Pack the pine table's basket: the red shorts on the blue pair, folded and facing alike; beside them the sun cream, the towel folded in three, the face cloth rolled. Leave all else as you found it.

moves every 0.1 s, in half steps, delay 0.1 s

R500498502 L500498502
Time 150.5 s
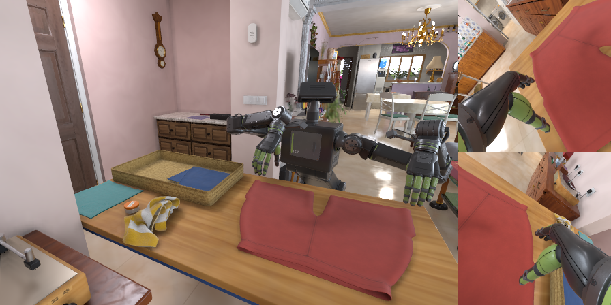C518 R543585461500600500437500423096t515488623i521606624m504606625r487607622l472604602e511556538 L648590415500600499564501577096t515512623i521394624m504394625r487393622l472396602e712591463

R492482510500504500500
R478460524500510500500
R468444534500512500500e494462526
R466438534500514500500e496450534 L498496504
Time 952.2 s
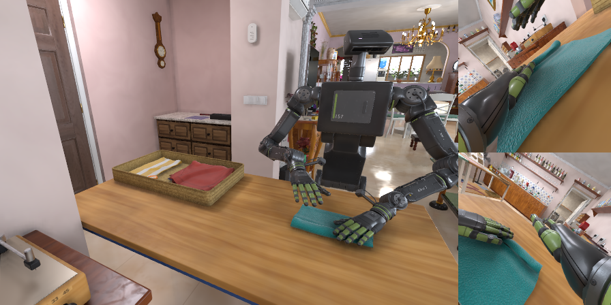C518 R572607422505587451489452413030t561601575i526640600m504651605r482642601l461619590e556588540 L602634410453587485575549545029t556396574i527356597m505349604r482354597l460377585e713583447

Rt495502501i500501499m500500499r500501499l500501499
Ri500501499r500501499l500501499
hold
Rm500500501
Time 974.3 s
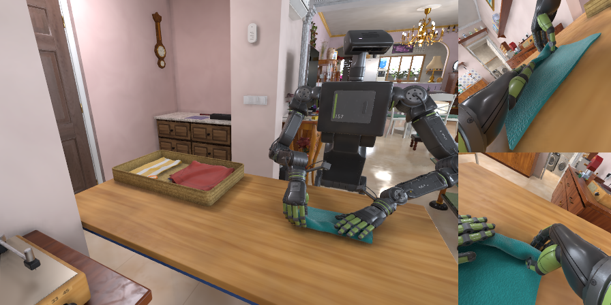C518 R566619419520597484450496413028t516524624i521568625m504566625r488562621l472564610e566590524 L606633416453587485575548545029t556396574i527355596m505349604r482353596l460377585e718584451

R492498490506500498500 L498498498
R496498494504500498500
hold
hold
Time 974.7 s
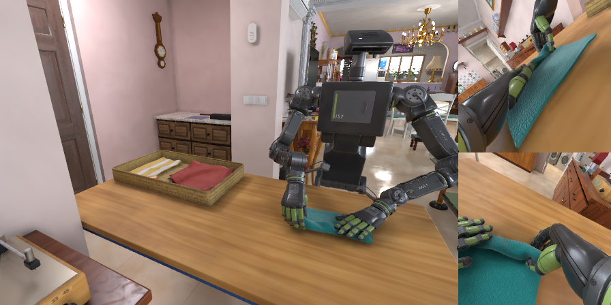C518 R565619417522597487450500413028t516524624i521568625m504566625r488562621l472564610e566588520 L605633415453587485575548545029t556396574i527355596m505349604r482353596l460377585e718584450

hold
R502498502498492502500i500501501r500501500l500501500
R502496500496484502500t500498501i500503501m500503500r500506500l500506500
R502496498494480502500t499497501i500504501m500506500r500510500l501509500
R504496498494480502500i500504500m500507500r500510500l501509500
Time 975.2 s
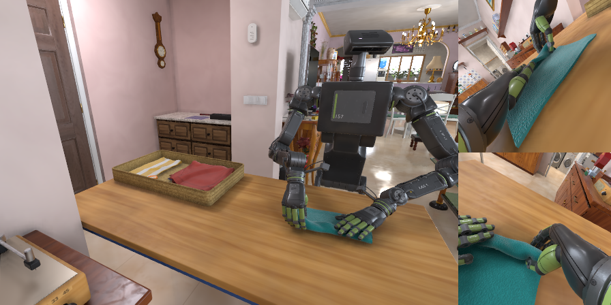C518 R565619417522597487455499411029t515523624i521569626m504567625r488563621l472565610e565588520 L606633415453587485575548545029t556396574i527355596m505349604r482353596l460377585e718584450

R504494502488488504500t500498500r500507500l500507500
R502492504480496508500
R502494506478500508500
R502494506478500508500
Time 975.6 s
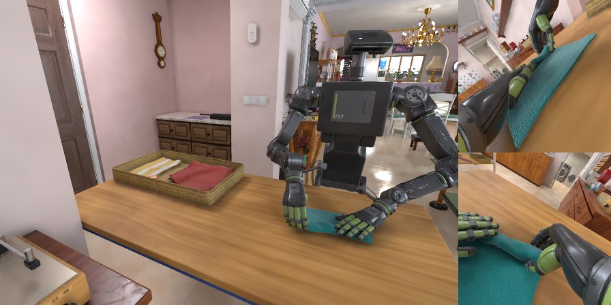C518 R566618416520596481464489407038t515521625i521573626m504573626r488573622l473575610e563588524 L605633415453587485575548545029t556396574i527355596m505349604r482353596l460377585e718584450

R502494506478500508500
R504494506476500508500
R504496508476500510500
R502496508476500510500
